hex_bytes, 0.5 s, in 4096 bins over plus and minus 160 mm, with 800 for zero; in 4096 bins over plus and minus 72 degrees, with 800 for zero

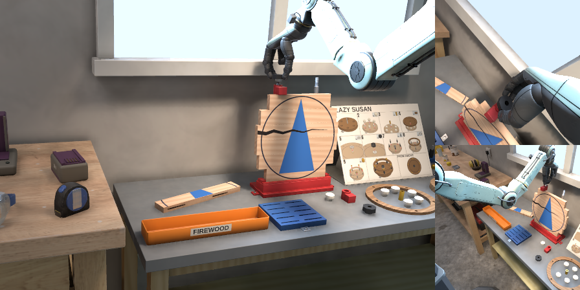R 218 237 1546, 4 99 -10, -64 10 76, 35, tips 20 28 148, 31 82 150, 8 82 150, -13 50 70. Base. Camera 638, 2 31 95, 100 -6 0

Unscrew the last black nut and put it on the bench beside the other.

82553B7767EA7FF829D2D8008008008008008008008008008008077EB800800800
